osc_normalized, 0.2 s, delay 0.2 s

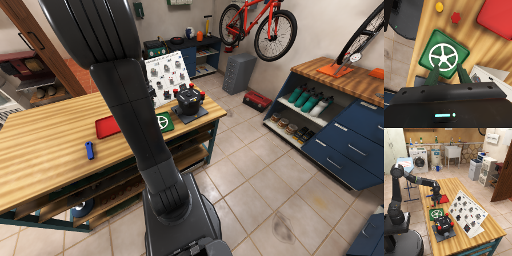R 508 -8 142, 1 1 -100, 79 61 1, 44. Base. Camera -95 -28 586, 62 -24 -74, -36 -93 0

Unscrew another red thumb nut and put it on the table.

[0.093, -0.236, 0.080, 0.010, -0.002, -0.464, 0.20, 0.000, 0.000, 0.000]
